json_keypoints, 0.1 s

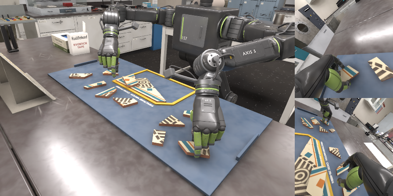R 563 -8 87, -1 9 -100, 67 74 6, 24, tips 15 20 124, 15 75 126, 6 43 74, -10 40 66, -22 39 59. L 593 445 30, 1 2 -100, -72 -69 -2, 25, tips 15 -19 124, 15 -75 125, 7 -43 67, -10 -40 60, -21 -39 54. Base. Camera 951 663 399, -56 -66 -49, -77 63 2
{"right": {"points": [564.3, -18.3, 206.2, 548.1, -23.9, 85.4, 577.7, 8.7, 88.0], "thumb": [14.6, 19.9, 124.4], "index": [15.3, 74.8, 125.7], "middle": [5.9, 43.3, 74.4], "ring": [-9.9, 40.4, 66.1], "little": [-21.7, 39.5, 59.4]}, "left": {"points": [591.1, 443.2, 149.5, 576.4, 429.9, 29.1, 609.0, 460.9, 30.1], "thumb": [15.1, -19.3, 124.2], "index": [14.9, -75.2, 125.3], "middle": [6.6, -43.4, 67.1], "ring": [-9.5, -40.1, 59.6], "little": [-20.9, -39.3, 54.4]}, "base": [0.0, 0.0, 0.000]}

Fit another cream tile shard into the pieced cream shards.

{"right": {"points": [587.7, -40.7, 205.3, 576.5, -53.5, 84.5, 596.6, -14.2, 86.5], "thumb": [14.7, 19.7, 124.4], "index": [15.2, 74.8, 125.7], "middle": [5.9, 43.3, 74.5], "ring": [-10.0, 40.5, 65.8], "little": [-21.3, 39.5, 58.9]}, "left": {"points": [590.0, 441.1, 164.9, 580.4, 432.8, 44.6, 602.5, 453.5, 45.2], "thumb": [16.0, -31.6, 122.1], "index": [16.0, -63.9, 123.5], "middle": [6.6, -43.4, 64.7], "ring": [-9.5, -41.1, 57.3], "little": [-20.7, -39.3, 53.0]}, "base": [0.1, 0.0, 0.000]}
